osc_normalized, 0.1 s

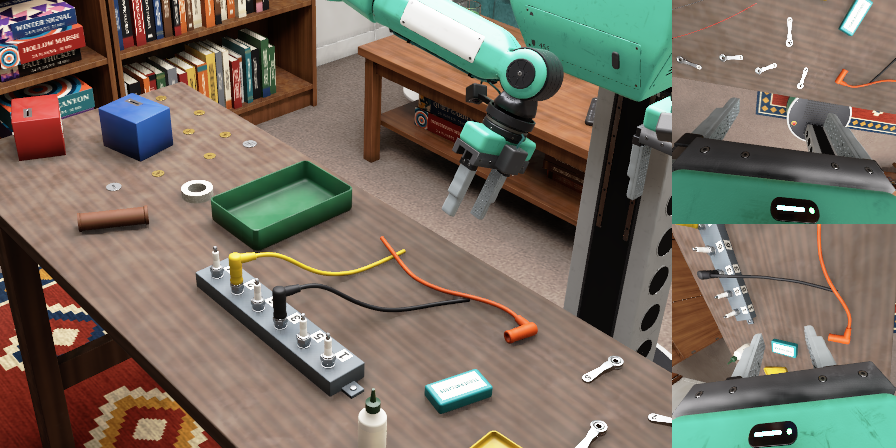R 514 110 197, 41 -11 -91, -90 8 -42, 52. L 471 403 320, 0 0 -100, 0 -100 0, 110. Camera 1405 884 924, -54 -64 -54, -77 64 0

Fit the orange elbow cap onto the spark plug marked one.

[-0.023, 0.072, -0.064, 0.091, -0.090, -0.203, 0.20, 0.000, 0.000, 0.000, 0.000, 0.000, 0.000, -1.00]
